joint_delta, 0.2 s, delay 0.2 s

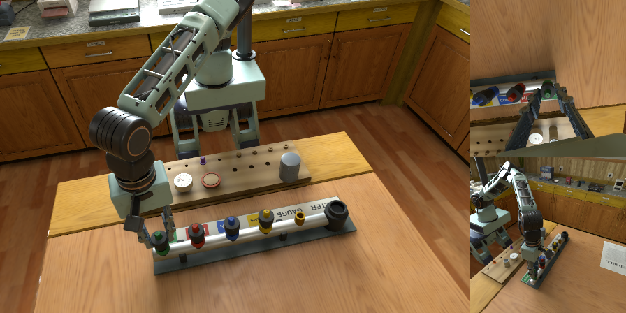R joints -4 53 -48 70 38 73 -51, 594 -224 109, 0 0 -100, 14 -99 0, 33. Torso joints 352. Base. Camera 976 -139 694, -69 15 -71, 23 97 -2

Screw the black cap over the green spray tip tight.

R466539410498580533995491 B500500500
